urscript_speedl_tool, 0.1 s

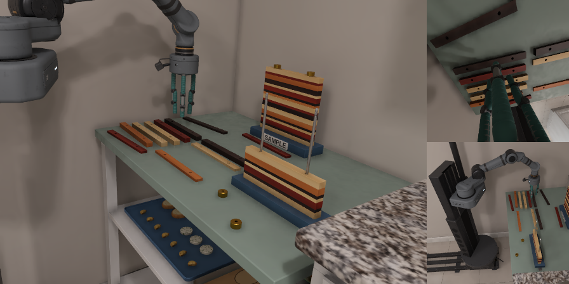R -92 359 1313, -1 100 -1, 90 0 -43, 44. Base. Camera 442, 2 34 94, 100 -5 0

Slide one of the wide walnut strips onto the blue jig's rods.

speedl(in_tool([0.023, -0.039, 0.111, 0.00, 0.00, 0.00]), a=5)
rq_move(166)
set_base([0.000, 0.000, 0.00])
